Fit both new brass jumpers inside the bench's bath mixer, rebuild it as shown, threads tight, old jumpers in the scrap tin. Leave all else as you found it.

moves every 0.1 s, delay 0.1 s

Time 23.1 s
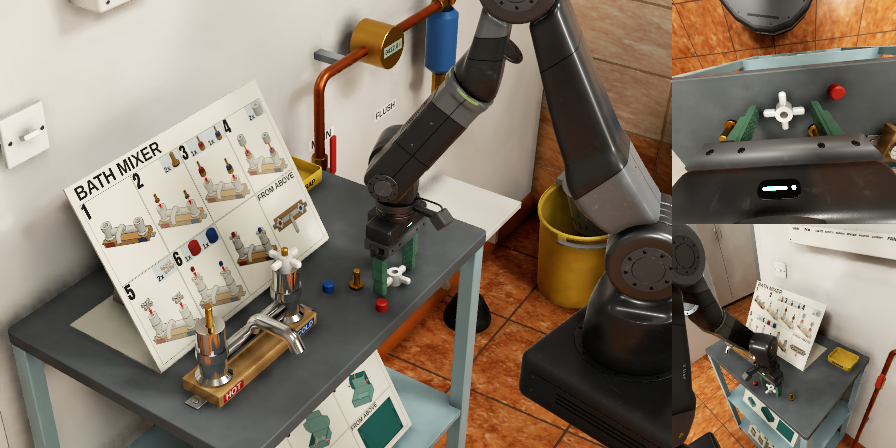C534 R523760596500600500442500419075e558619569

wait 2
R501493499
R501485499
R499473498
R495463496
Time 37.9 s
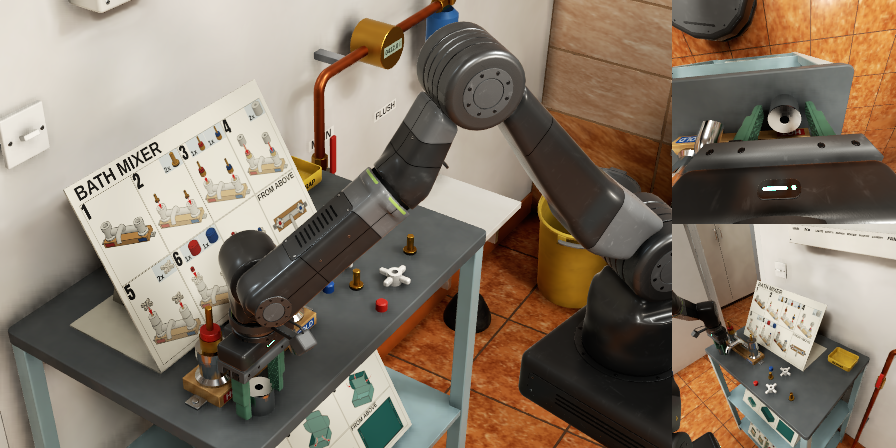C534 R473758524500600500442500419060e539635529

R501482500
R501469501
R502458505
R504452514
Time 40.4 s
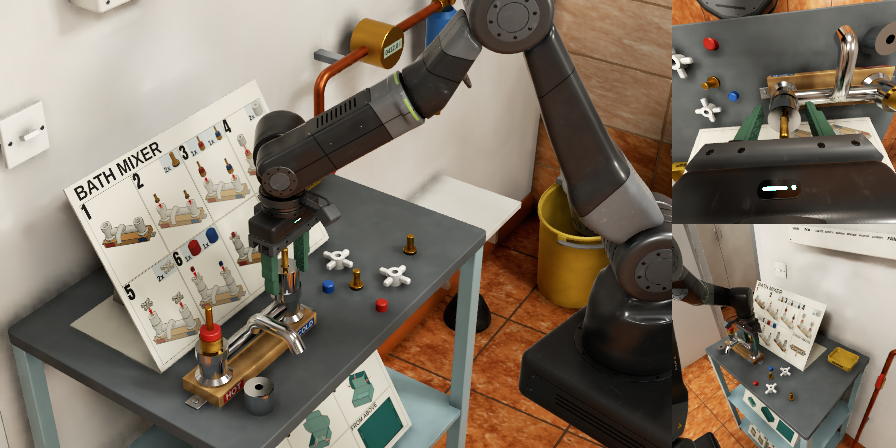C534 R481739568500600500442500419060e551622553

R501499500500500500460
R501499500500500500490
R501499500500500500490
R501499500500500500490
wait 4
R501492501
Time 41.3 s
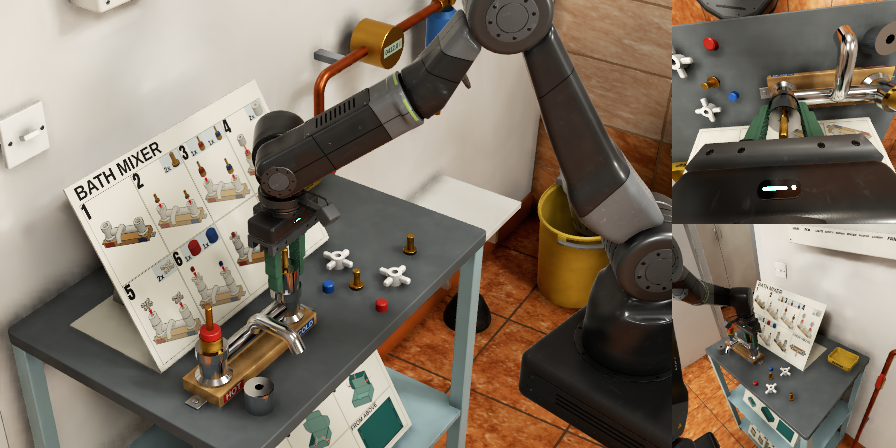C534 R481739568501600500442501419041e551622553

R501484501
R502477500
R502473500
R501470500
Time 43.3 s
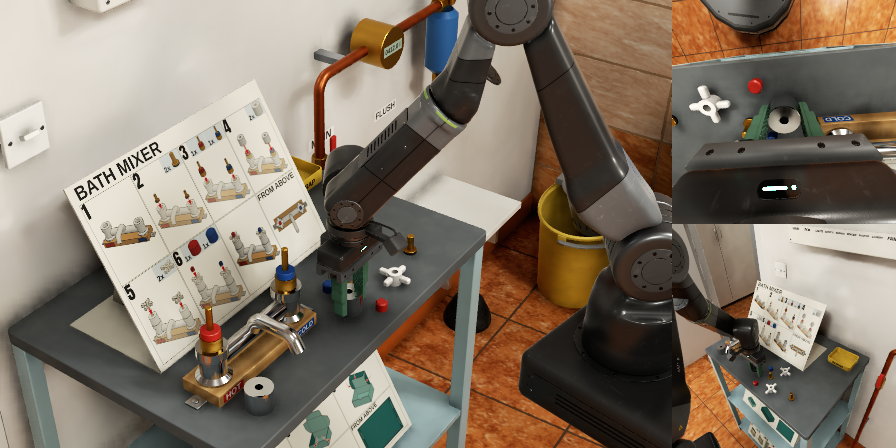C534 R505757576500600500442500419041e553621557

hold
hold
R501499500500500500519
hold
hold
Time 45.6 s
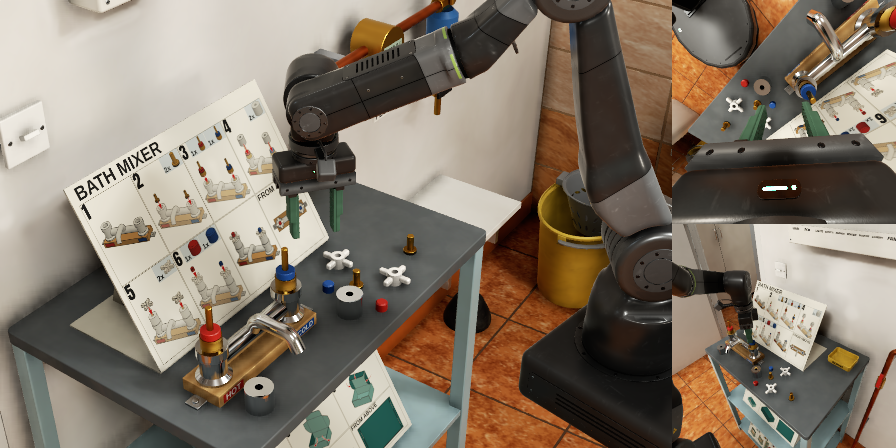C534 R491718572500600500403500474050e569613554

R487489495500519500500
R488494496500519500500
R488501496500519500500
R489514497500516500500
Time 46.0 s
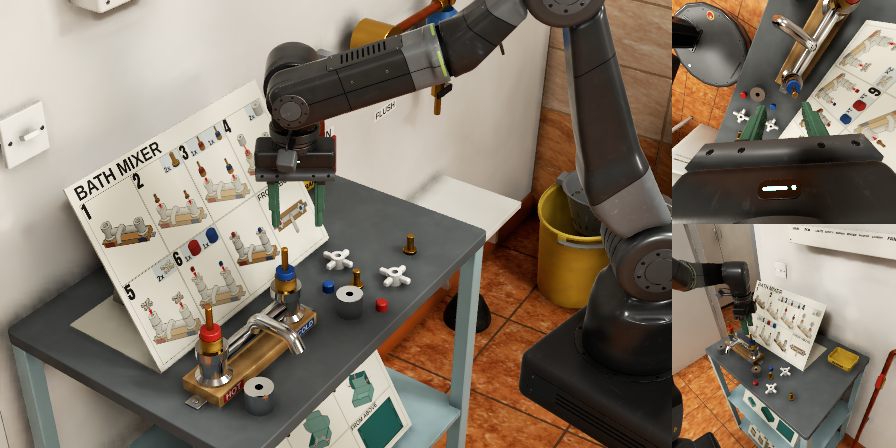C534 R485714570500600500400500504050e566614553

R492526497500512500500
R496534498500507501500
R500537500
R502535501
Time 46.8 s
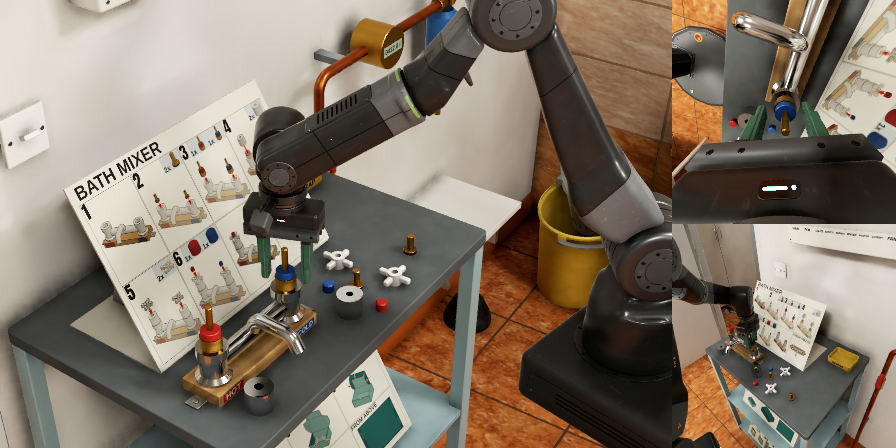C534 R481738568500600500403500523050e552622553

hold
R501499500
R501499500500500500460
R501499500500500500460
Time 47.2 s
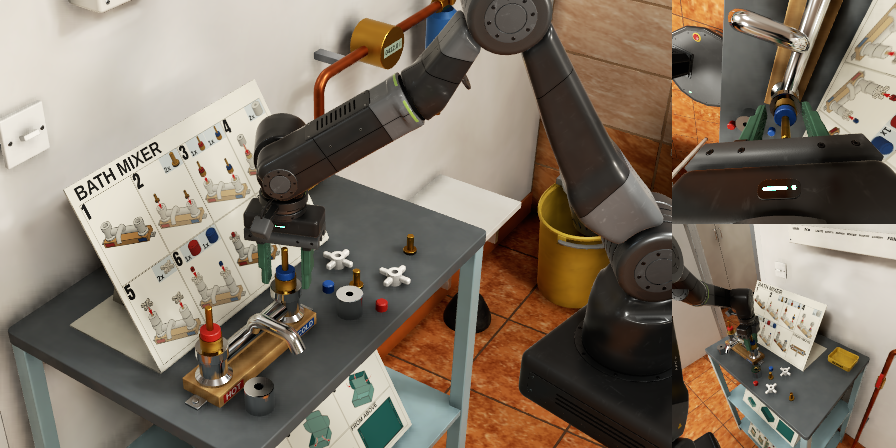C534 R481740568500600500403500523050e551622553

R501499500500500500460
R501499500500500500460
R503499500500500500470
hold
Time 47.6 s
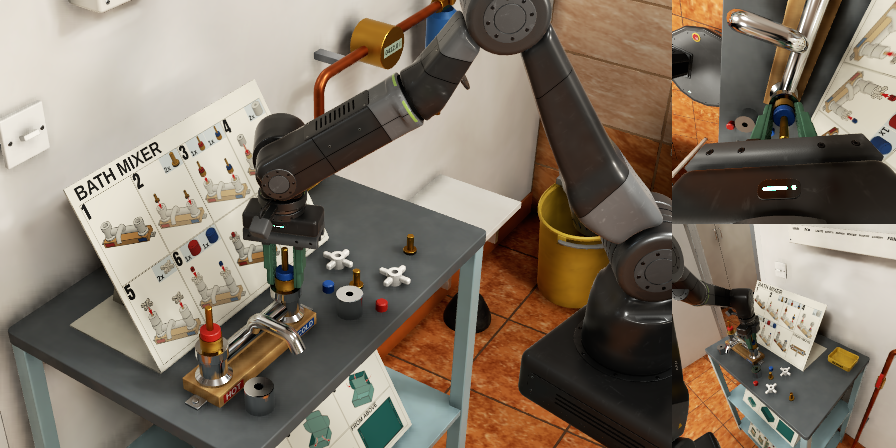C534 R480740568500600500403500523030e551622553

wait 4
R503499500500477500500
R503498500500454500500
R503497500500445500500
R503497500500444500500
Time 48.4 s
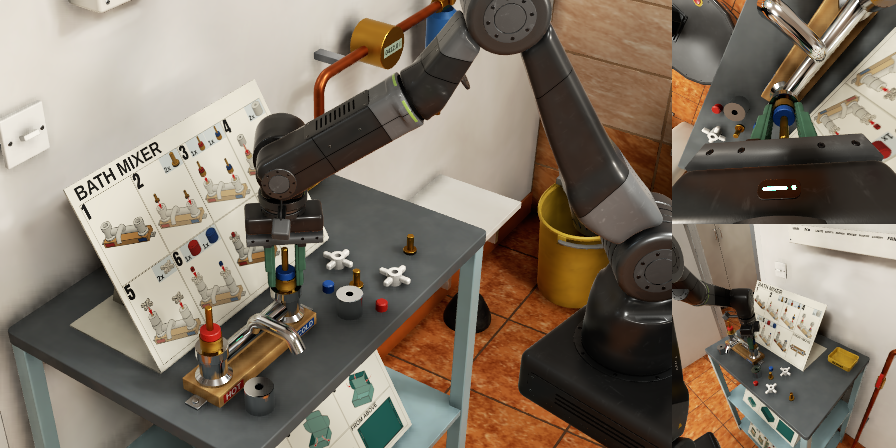C534 R481740568500600500402500480030e551622553

R502497500500444500500
R502497500500444500500
R502497500500444500500
R502497500500445500500
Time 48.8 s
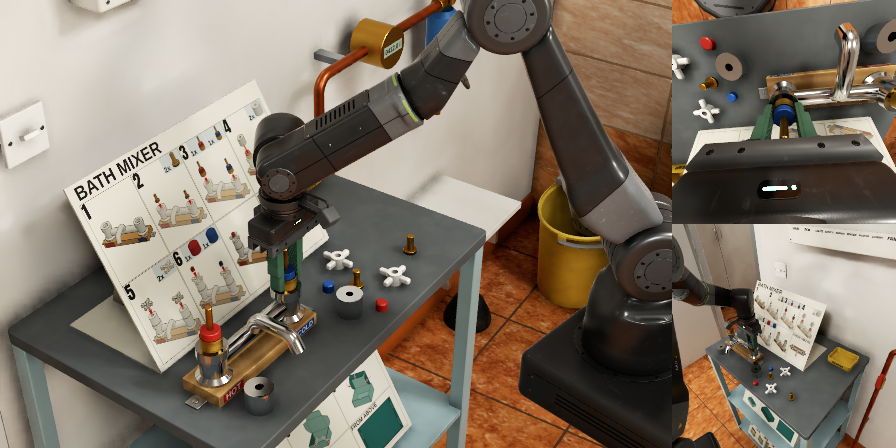C534 R481740568500600500450500414030e551622553

R502497500500445500500
R502497500501444500500
R502497499501444500500
R502497499500445500500
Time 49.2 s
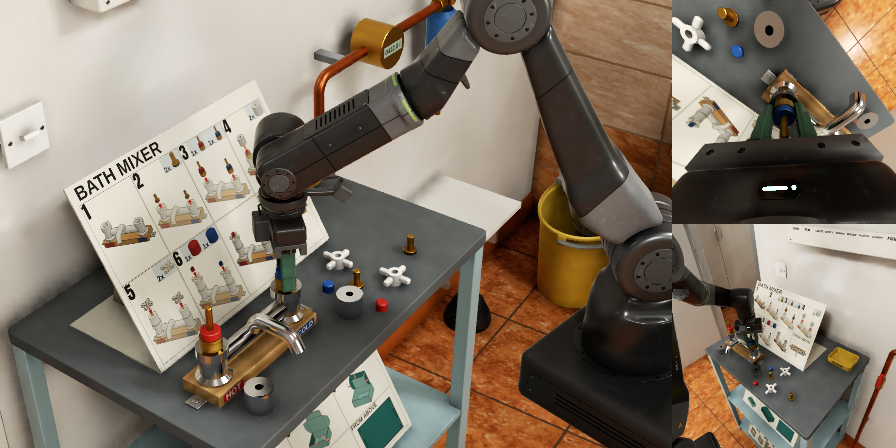C534 R481740569500600500531500405030e551622553

R502497499500445500500
R502497499500444500500
R502497499500444500500
R502497499500445501500
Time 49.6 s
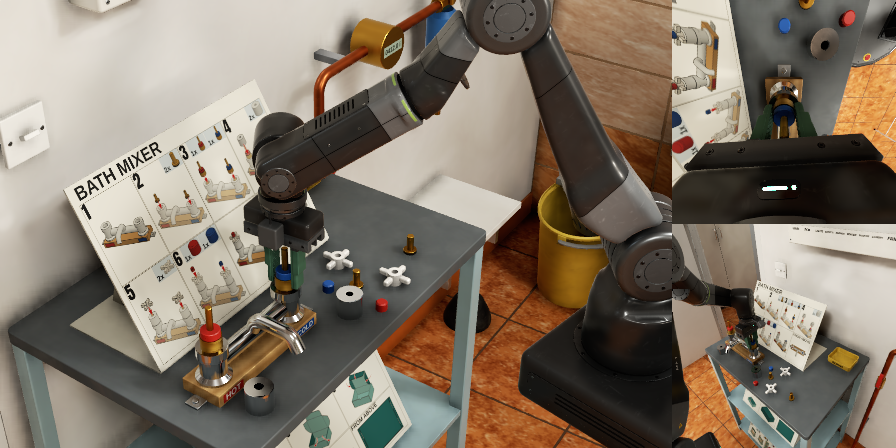C534 R481740569500600500591500459030e551622553

R502497499500445501500
R502497499500444501500
R503497499500444500500
R503497498500445500500
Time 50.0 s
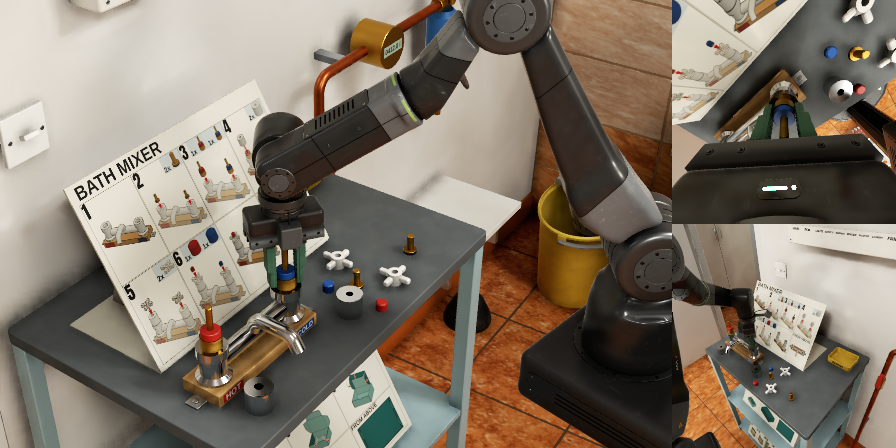C534 R480740569500600500592500540030e551622553

R503497499500445500500
R503497499500449500500
R503497499500468500500
hold
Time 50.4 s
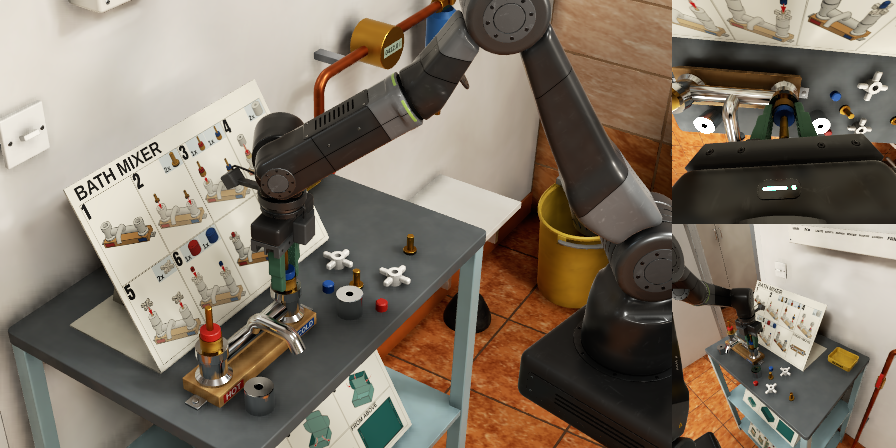C534 R480740569500600500539500592030e551622553

R503497499500498500500
hold
R503497499500500500513
hold
hold
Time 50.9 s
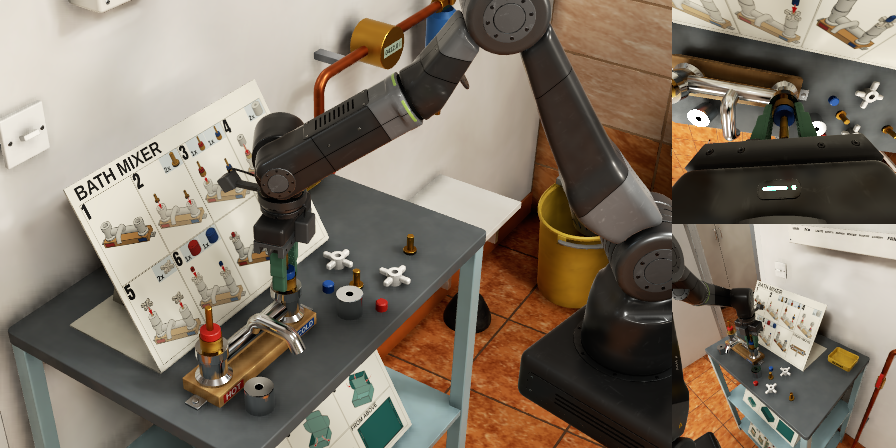C534 R480740569500600500534500594030e551622553

hold
hold
hold
R501500500499502500500
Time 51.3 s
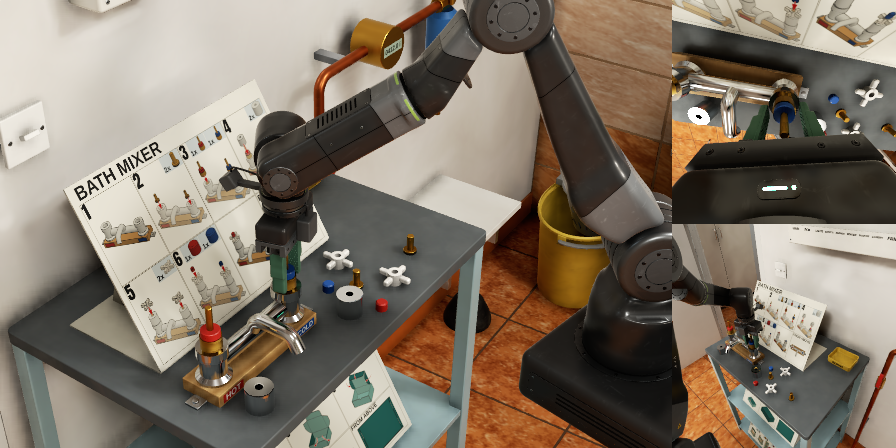C534 R481739568500600500535500594043e551622553

R501499500500513500500
R501499500500527500500
R501499500500541501500
R501499501500550501500
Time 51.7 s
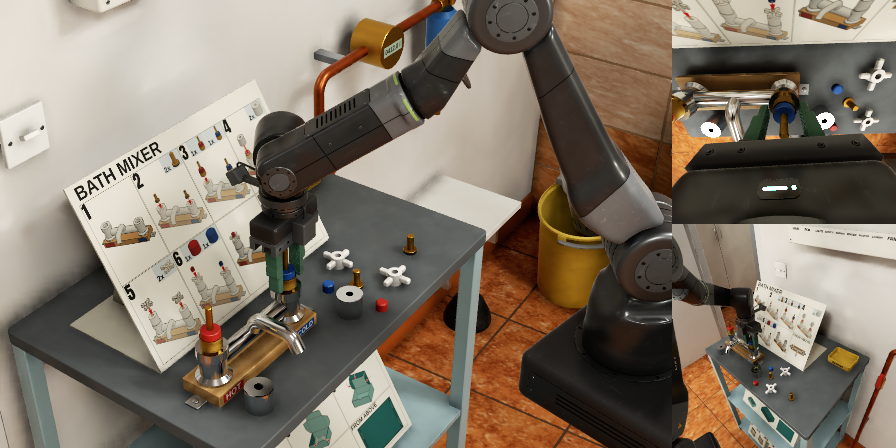C534 R481739568500600500560500580043e551622553

R501499500500554500500
R502500500500555500500
R502500500500555500500
R501499500500555500500
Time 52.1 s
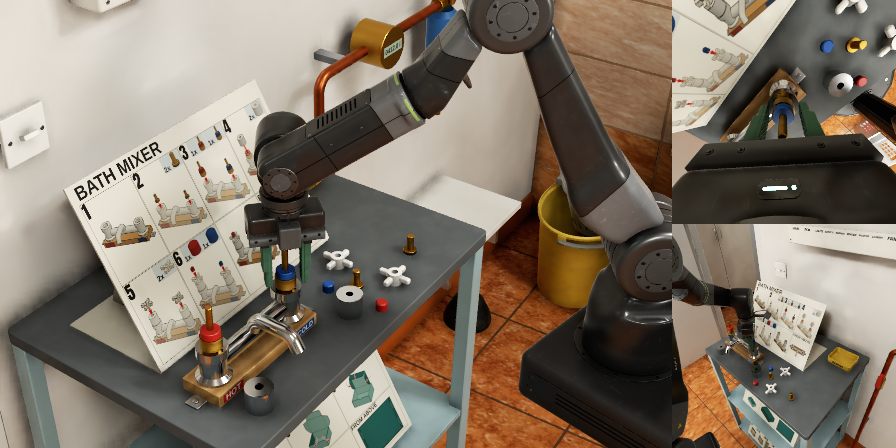C534 R481739568500600500599500511043e551622553

R501499500500555500500
R501500500500555500500
R501500500500555500500
R501499500500555500500
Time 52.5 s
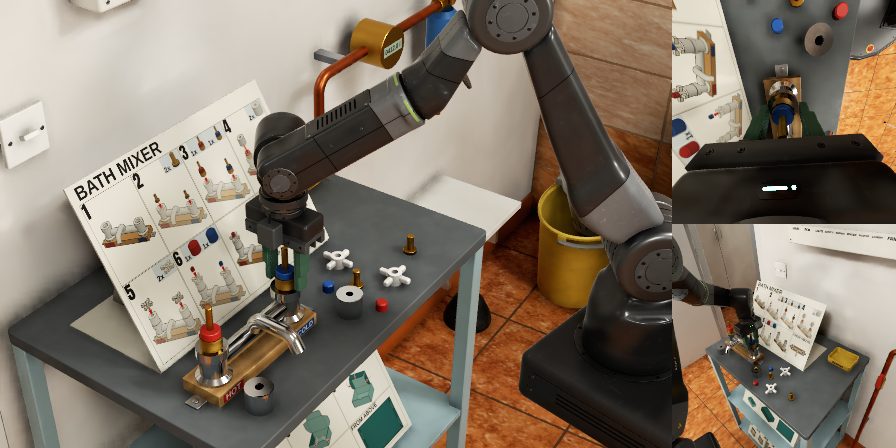C534 R481739568500600501575500434043e551622553

R501499500500555500500
R501499500500555500500
R502499500500555500500
R502499500500555501500
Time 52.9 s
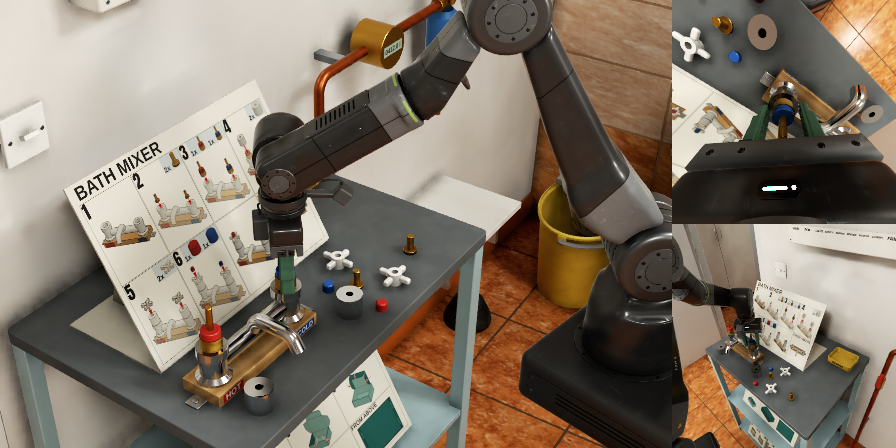C534 R481739568501600501501501400043e551622553

R501500500500555501500
R501500500499554500500
R501499501499554500500
R501499501500555500500
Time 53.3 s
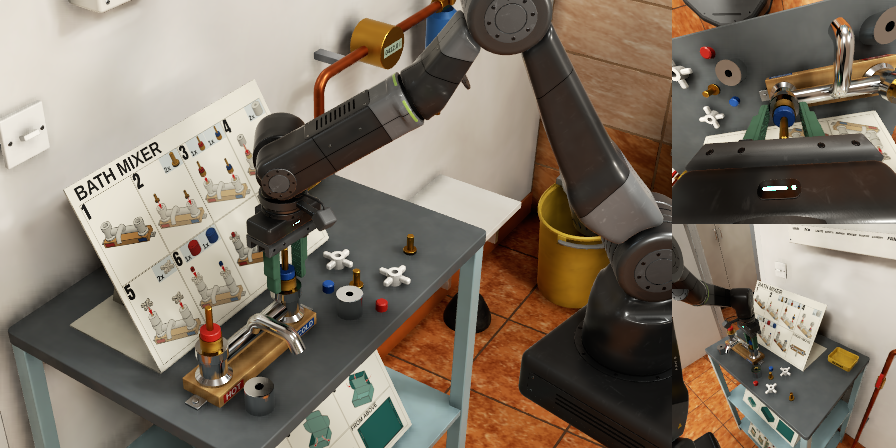C534 R481740568501600500427500432043e551622553

R501499500500555500500
R501500499500555500500
R501499500500555500500
R501499500500555500500
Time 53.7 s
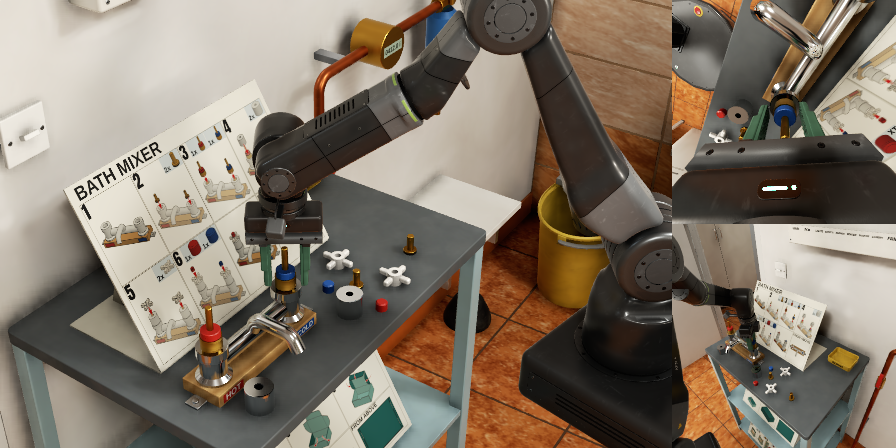C534 R481740568501600500400501509043e551622553

R501499500500555500500
R501500500500553500500
R502500500500545500500
R502499500501534500500
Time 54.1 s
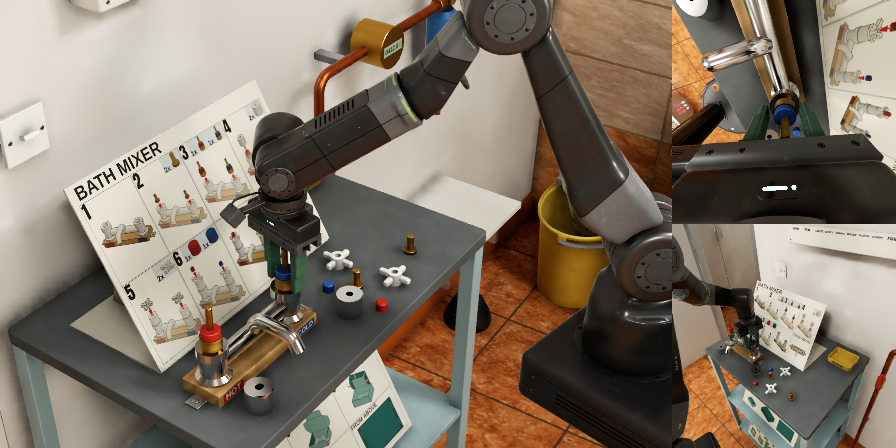C534 R481740568501600499438501578043e551623553

R501499500501519501500
R501499500
R501499500500501500500
R501499500500500500460
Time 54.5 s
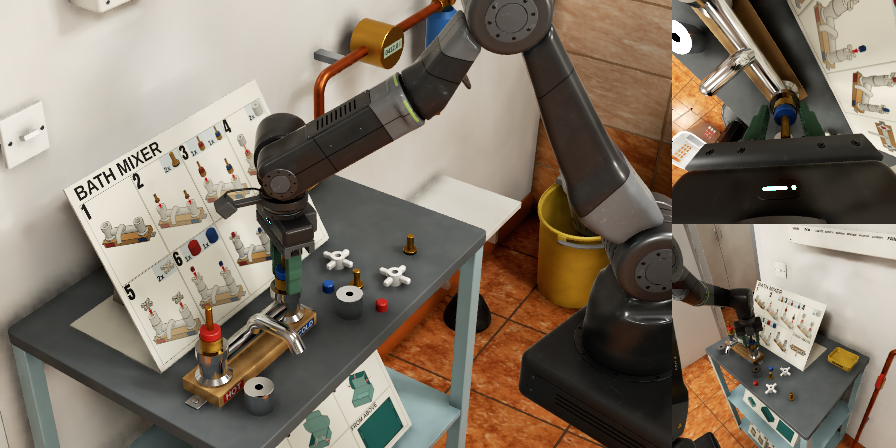C534 R481740568500600500458500591043e551622553

R501500500500500500460
R502499501500500500460
hold
R502499500499500500468
R502499499
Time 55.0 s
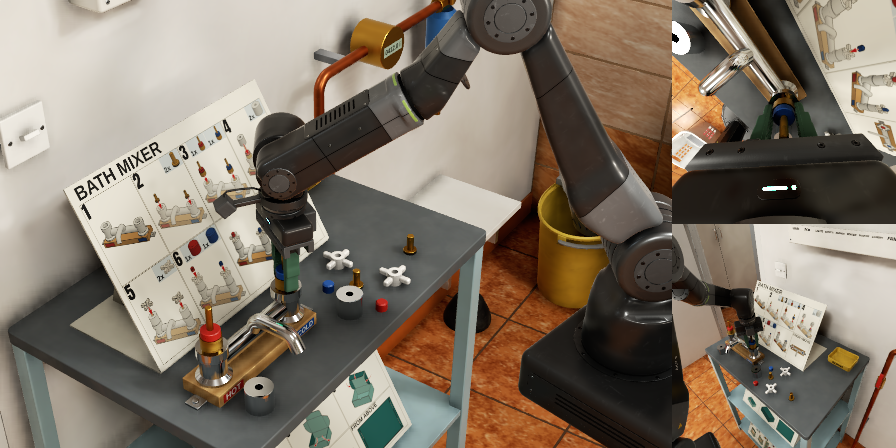C534 R481740569500600500459500591030e551622553

hold
hold
R502498499500486500500
R502498499500471500500
R502497499500459500500
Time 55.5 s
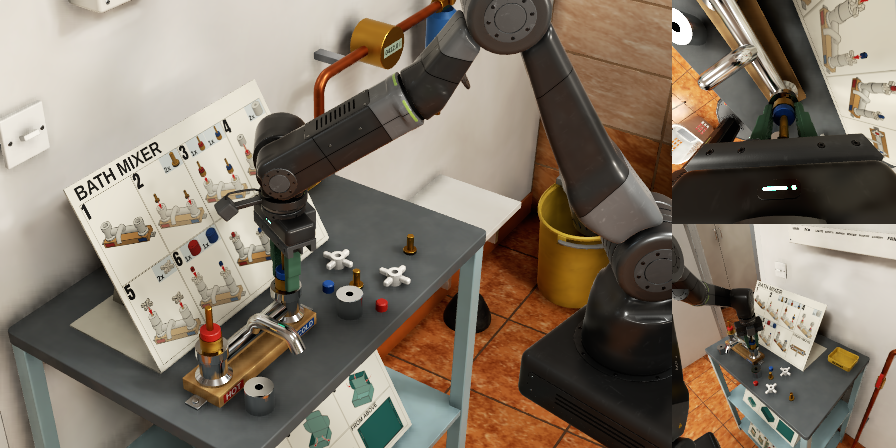C534 R481740569500600500446500584030e551622553

R502497499500449500500
R502496499500445500500
R502496499500444500500
R502496499500444500500
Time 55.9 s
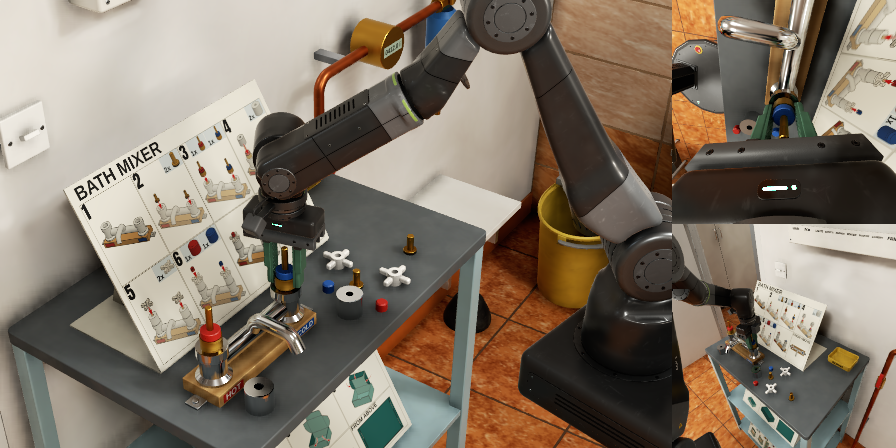C534 R481740569500600500403500525030e551622553

R503496499500444500500
R503496499500444500500
R503496499500445500500
R503496499500445500500
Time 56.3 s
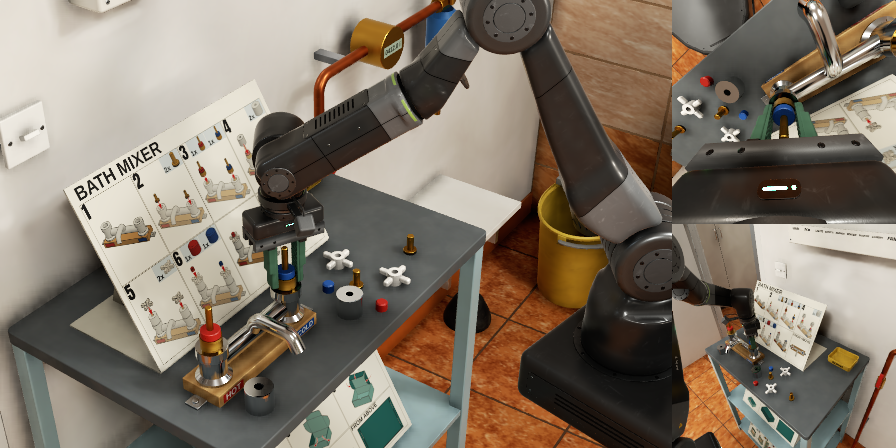C534 R480740569500600500417500444030e551622553

R503496499500444500500
R503496499500444500500
R503496499500444500500
R503496499500444500500
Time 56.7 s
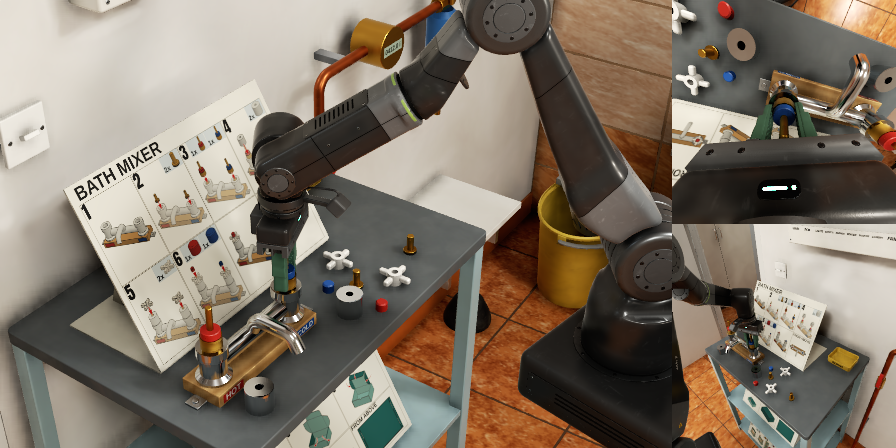C534 R480740569500600500485500401030e551622553

R503496499500444500500
R503496499500444500500
R503496499500444500500
R503496500500444500500
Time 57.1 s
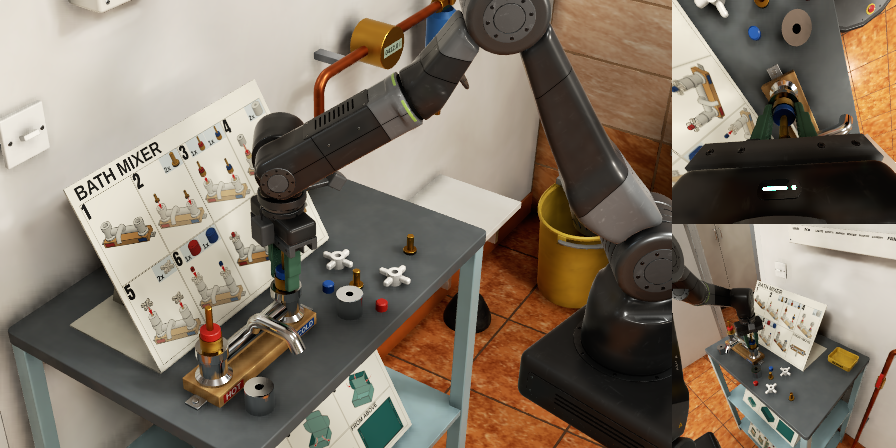C534 R480740568500600500564500423030e551622553

R503496500500444500500
R503496500500445500500
R503496500500445500500
R503496500500444500500
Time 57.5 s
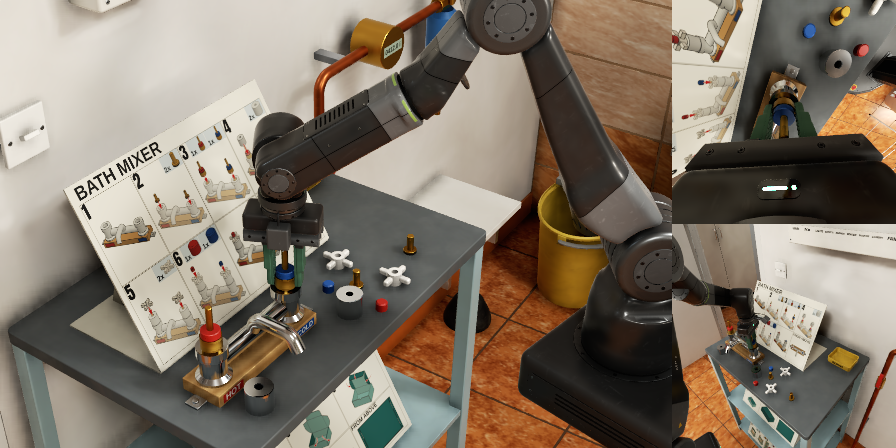C534 R481740568500600500600500495030e551622553

R503496500500444500500
R502496500500444500500
R502496500500446500500
R502496500500454500500
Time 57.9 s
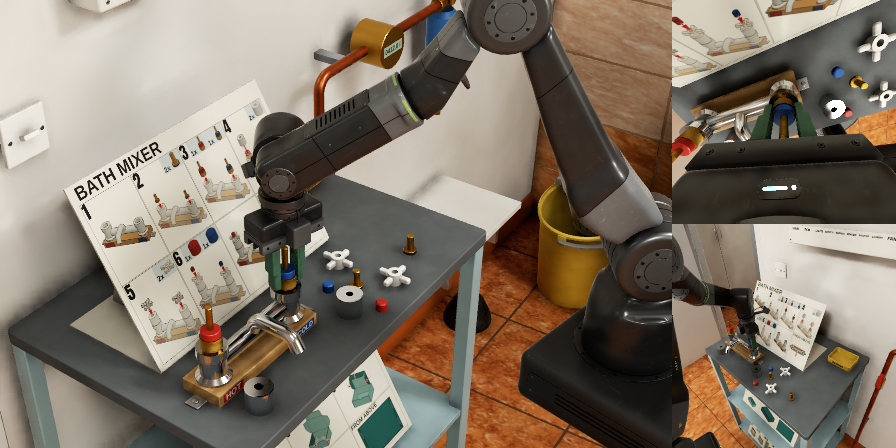C534 R481739568500600500571500571030e551622553

R502496500500465500500
R502496500500480500500
hold
hold
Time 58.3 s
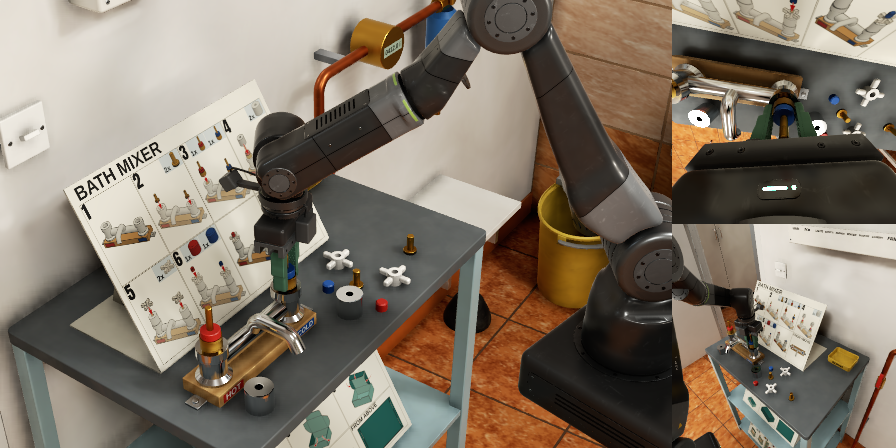C534 R481739569500600500535500594030e551622553

R502496500500499500513
hold
hold
hold
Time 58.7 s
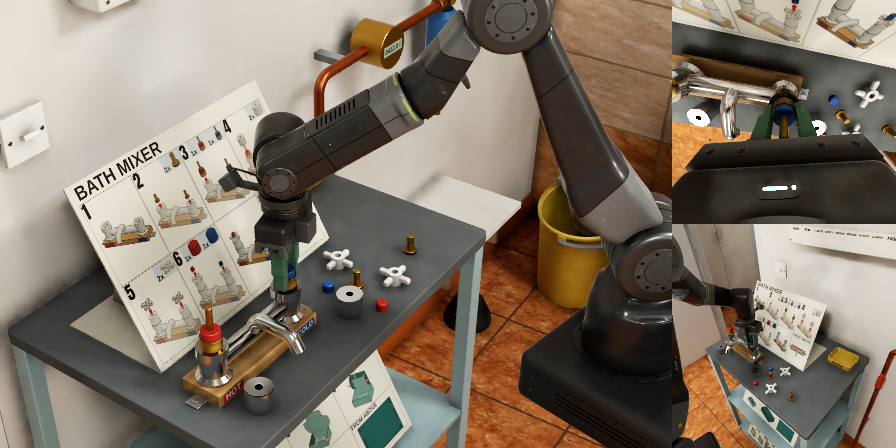C534 R481739569500600500535500594040e551622553

R501499500500502500500
R501500500500514500500
R501500500500527500500
R501499500500540500500
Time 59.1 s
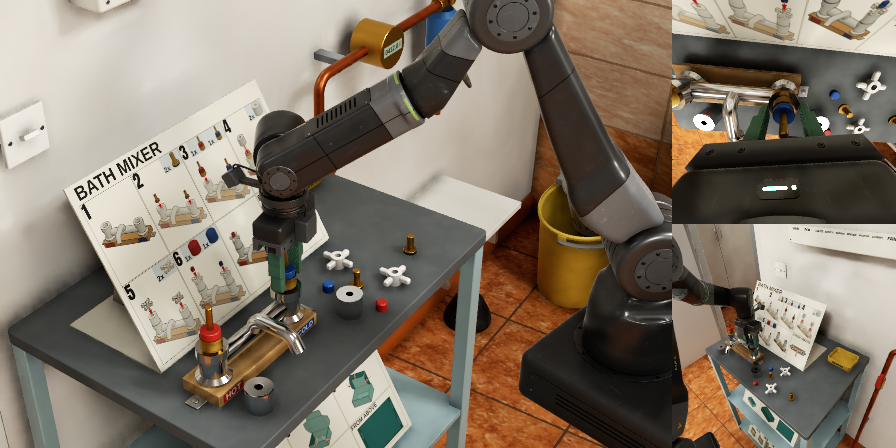C534 R481739568500600500548500588043e552622553

R501499500500550500500
R501499500500554501500
R501500500500555501500
R501500500500555500500
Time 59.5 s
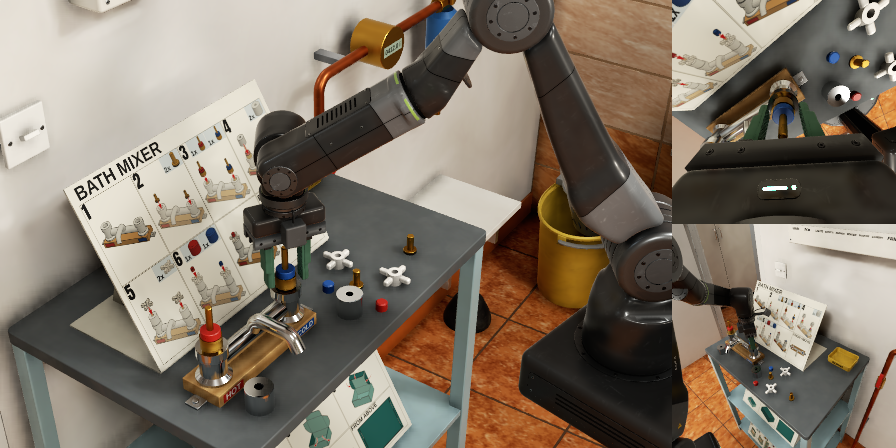C534 R481739568500600500595500532043e552622553

R501500500500555500500
R501499500500555500500
R502499500500555500500
R502499500500555500500
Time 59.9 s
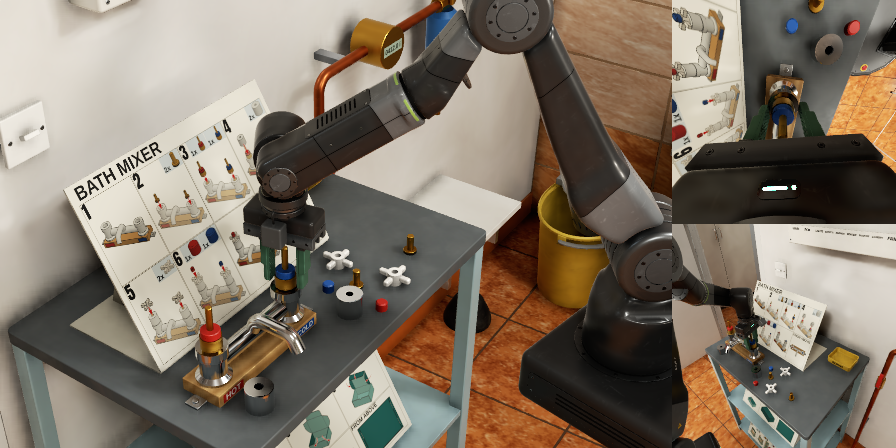C534 R481739568500600500587500451043e551622553

R501499500500555500500
R501499500500555500500
R501500500500555500500
R501499500500555500500
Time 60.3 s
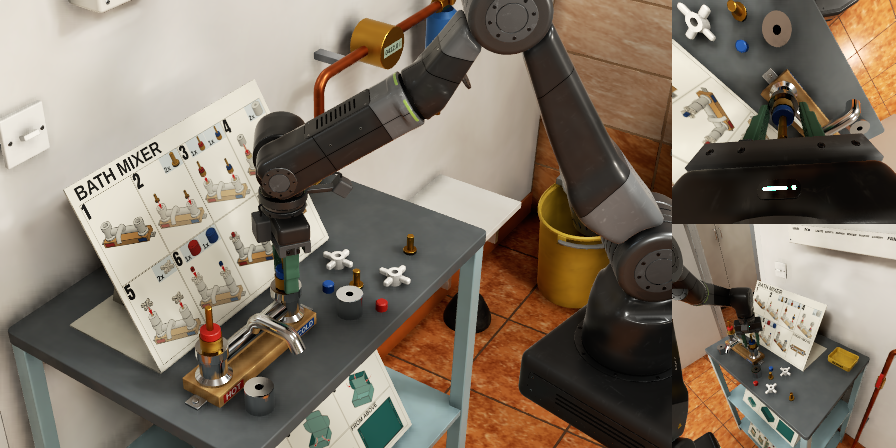C534 R481739568500600501521500402043e551622553

R501499500500555501500
R501499500500555501500
R502499500500554500500
R501500500499554500500
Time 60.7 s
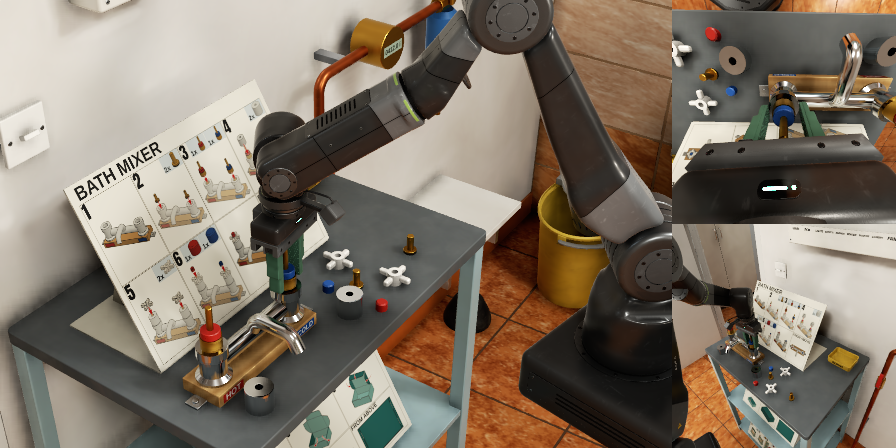C534 R481739568500600500442501419043e551622553

R501500500500555500500
R501499501500555500500
R501499500500555501500
R501499500500555501500
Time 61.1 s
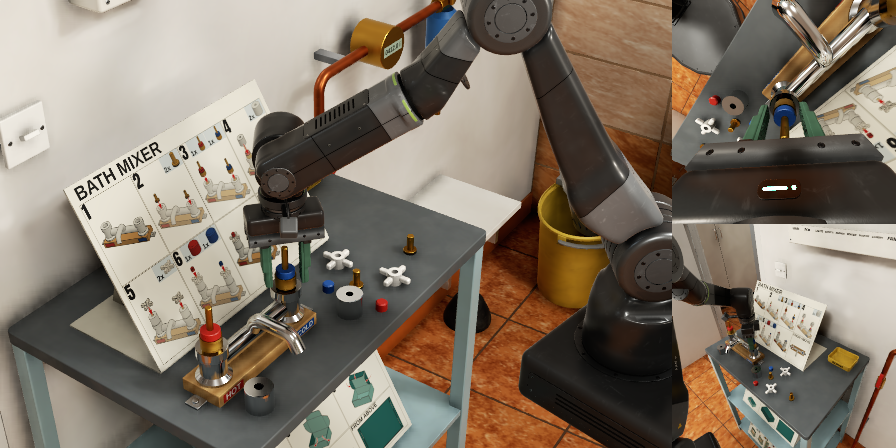C534 R481739568501600500401501488043e551622553

R502499500500555500500
R501500500500555500500
R501500500500553500500
R501499500500545500500
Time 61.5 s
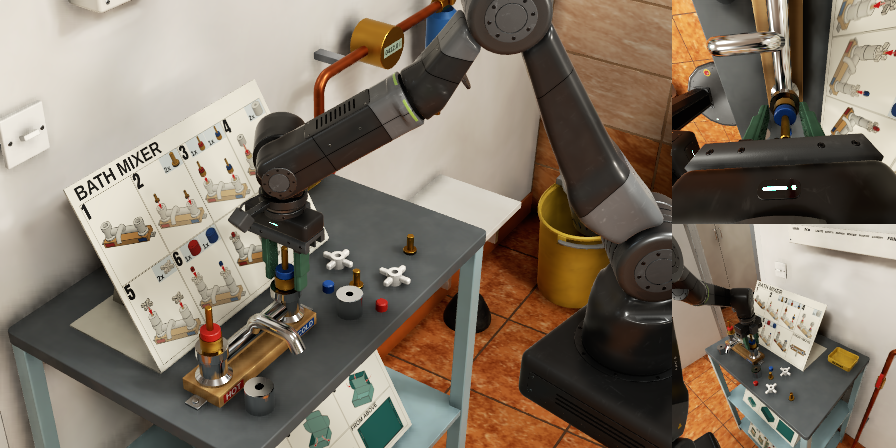C534 R481739568500600500424500566043e551622553

R501499500500534500500
R501499500500519501500
hold
R502499500500501500500
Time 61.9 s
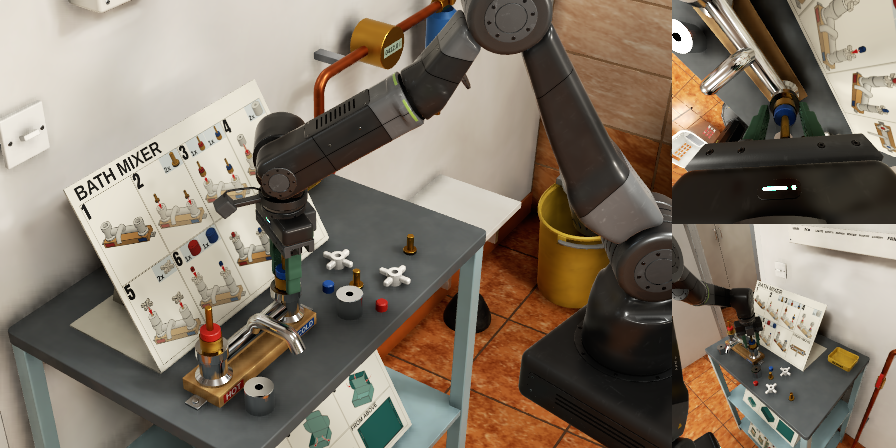C534 R481739568500600500458500591043e551622553

R502499500500500500460
R501499500500500500460
R501499500500500500460
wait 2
R502499499500500500470
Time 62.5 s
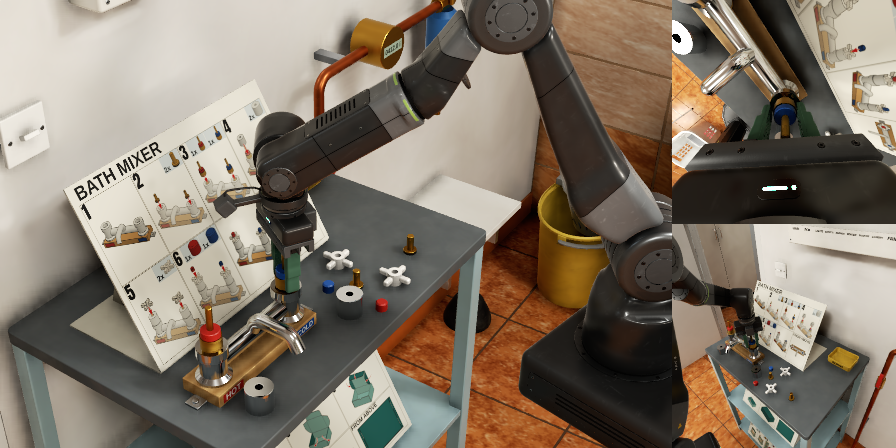C534 R481739569500600500459500591030e551622553

hold
hold
R502499499500486500500
R502498499500471500500
R502497499500458500500
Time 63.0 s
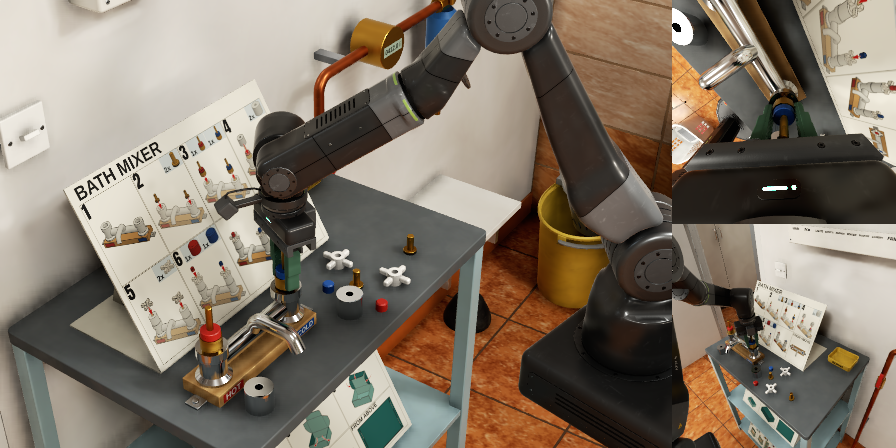C534 R481739569500600500446500584030e551622553

R502497499500449500500
R502497499500445500500
R502497499500445500500
R502497499500445500500
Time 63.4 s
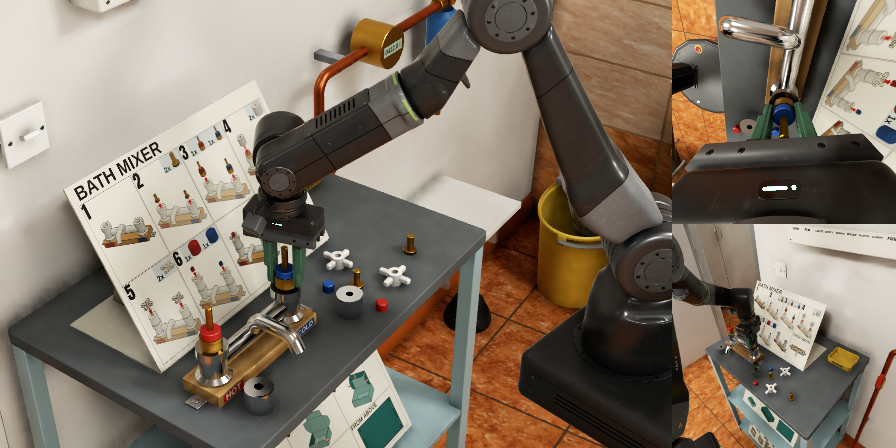C534 R481739569500600500403500524030e551622553

R503497499500444500500
R503497499500444500500
R503497499500444500500
R503497499500444500500
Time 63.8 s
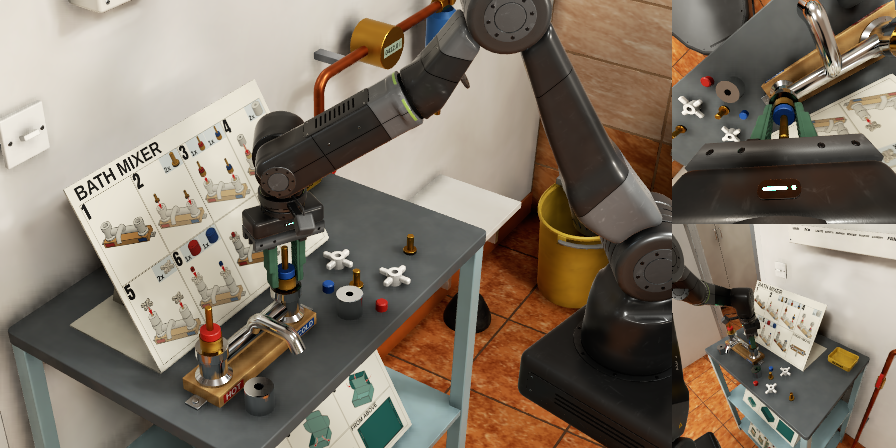C534 R480739569500600500417500445030e551622553

R503497499500444500500
R503497499500444500500
R503497499500444500500
R503497499500444500500
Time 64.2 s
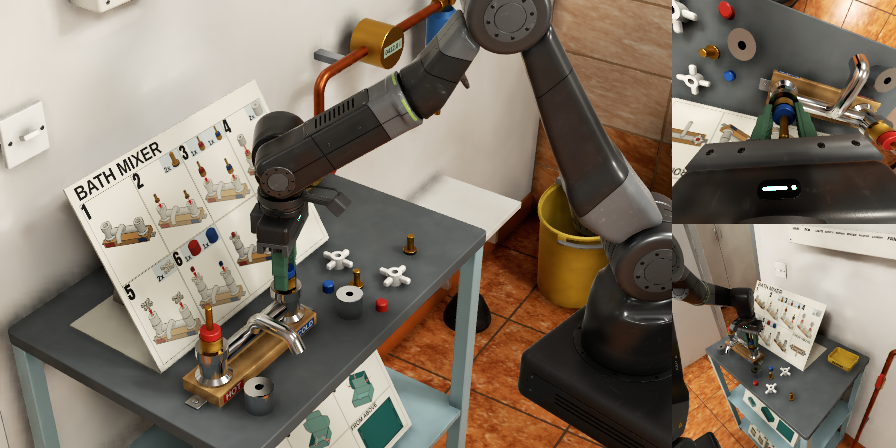C534 R480739569500600500486500401030e551622553

R503497499500444500500
R503497499500445500500
R503497499500445500500
R503497500500444500500
